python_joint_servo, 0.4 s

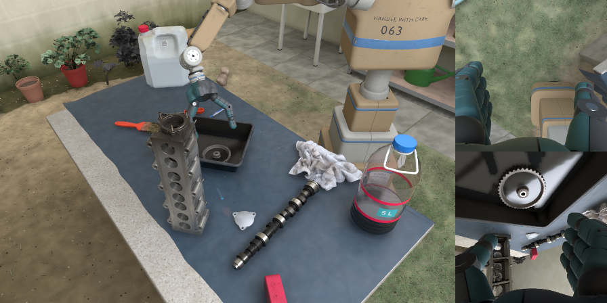R joints -32 88 72 147 -50 -161, 351 -697 862, 53 30 -79, -26 95 19, 123, tips 0 -76 180, 43 73 184, 14 73 184, -14 73 184, -43 73 184. L joints 49 13 55 14 -102 97, 653 242 801, 0 0 -100, 0 -100 0, 156, tips 0 97 180, 43 -93 183, 14 -93 183, -14 -93 183, -43 -93 183. Torso joints 496. Camera 1298 -561 1613, -73 -7 -68, -5 100 -4
right.servo_j([-0.567, 1.541, 1.248, 2.570, -0.868, -2.807])
right.gripper.move(0.123)
right.move_thumb(0.000, -0.076, 0.180)
right.move_index(0.043, 0.073, 0.184)
right.move_middle(0.014, 0.073, 0.184)
right.move_ring(-0.014, 0.073, 0.184)
right.move_little(-0.043, 0.073, 0.184)
left.servo_j([0.855, 0.222, 0.968, 0.253, -1.774, 1.689])
left.gripper.move(0.156)
left.move_thumb(0.000, 0.097, 0.180)
left.move_index(0.043, -0.093, 0.183)
left.move_middle(0.014, -0.093, 0.183)
left.move_ring(-0.014, -0.093, 0.183)
left.move_little(-0.043, -0.093, 0.183)
torso.move(0.496)

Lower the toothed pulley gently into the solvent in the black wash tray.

finish()
